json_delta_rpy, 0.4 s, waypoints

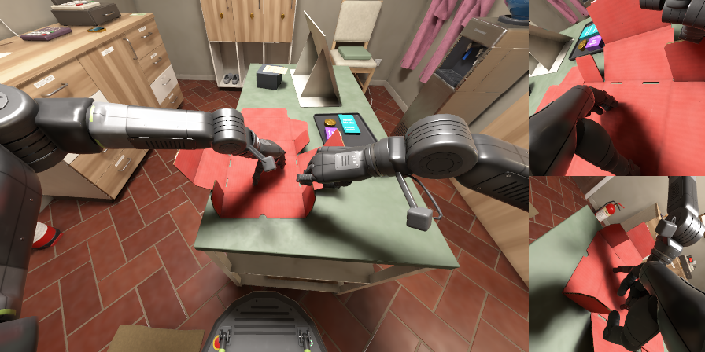R 418 -124 93, 34 8 -94, 6 99 11, 13, tips 17 27 106, 18 67 108, 6 43 74, -10 40 66, -22 39 60. L 513 -14 23, -1 1 -100, -67 74 1, 94, tips 15 10 123, 21 -98 126, 4 -100 125, -12 -101 121, -28 -100 105. Base. Head 0 41. Camera 170 -1 441, 62 1 -79, 1 -100 0

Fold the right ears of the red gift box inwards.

{"right": {"position": {"x": -11.6, "y": 9.5, "z": -38.5}, "rotation": {"roll": 0.3, "pitch": -2.2, "yaw": 3.5}, "grip": 0.06, "thumb": {"thumb_x": 0.1, "thumb_y": 5.2, "thumb_z": -0.2}, "index": {"index_x": 0.0, "index_y": -5.8, "index_z": -0.2}, "middle": {"middle_x": 0.0, "middle_y": 0.0, "middle_z": 0.1}, "ring": {"ring_x": 0.0, "ring_y": -1.0, "ring_z": 0.0}, "little": {"little_x": 0.2, "little_y": 0.0, "little_z": 0.1}}, "left": {"position": {"x": -1.0, "y": 1.4, "z": -19.0}, "rotation": {"roll": -0.1, "pitch": -0.3, "yaw": 0.1}, "grip": 0.95, "thumb": {"thumb_x": 0.0, "thumb_y": -3.7, "thumb_z": 1.6}, "index": {"index_x": 0.0, "index_y": -1.8, "index_z": -0.5}, "middle": {"middle_x": 0.0, "middle_y": 1.0, "middle_z": 0.0}, "ring": {"ring_x": -0.1, "ring_y": -0.8, "ring_z": 0.2}, "little": {"little_x": 0.0, "little_y": -0.3, "little_z": 0.4}}, "base": {"forward": -0.1, "left": 0.2, "turn_left": 0.0}, "head": {"pan": -0.1, "tilt": 0.1}}
